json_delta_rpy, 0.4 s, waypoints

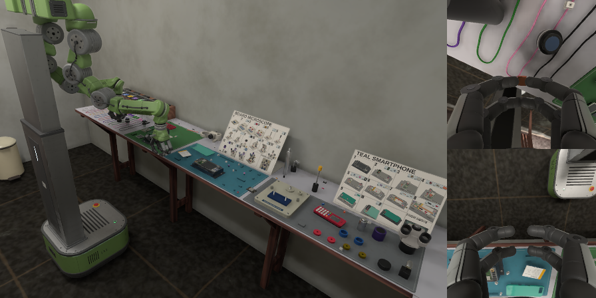R 250 -527 99, 0 0 -100, -1 100 0, 18, tips 18 -17 131, 18 17 131, -18 17 130, -18 -17 130. L 397 149 58, -16 -9 -98, 51 -86 0, 8, tips 19 12 131, 18 -12 131, -18 -6 129, -18 6 129. Base. Camera -571 -1587 807, 70 55 -45, 64 -76 7

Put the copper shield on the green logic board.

{"right": {"position": {"x": -0.1, "y": 0.0, "z": 0.0}, "thumb": {"thumb_x": 0.0, "thumb_y": 0.4, "thumb_z": -0.2}, "index": {"index_x": 0.0, "index_y": -0.3, "index_z": -0.4}, "middle": {"middle_x": 0.0, "middle_y": 0.1, "middle_z": -0.1}, "ring": {"ring_x": 0.0, "ring_y": -0.1, "ring_z": -0.1}}, "left": {"position": {"x": 12.2, "y": -33.2, "z": 26.9}, "rotation": {"roll": -0.4, "pitch": 0.4, "yaw": 24.8}, "grip": 0.00, "thumb": {"thumb_x": 0.0, "thumb_y": -4.8, "thumb_z": -2.3}, "index": {"index_x": 0.0, "index_y": 7.2, "index_z": -3.5}, "middle": {"middle_x": 0.0, "middle_y": 3.6, "middle_z": -2.0}, "ring": {"ring_x": 0.0, "ring_y": -3.8, "ring_z": -2.0}}, "base": {"forward": 0.1, "left": -0.1, "turn_left": 0.0}}
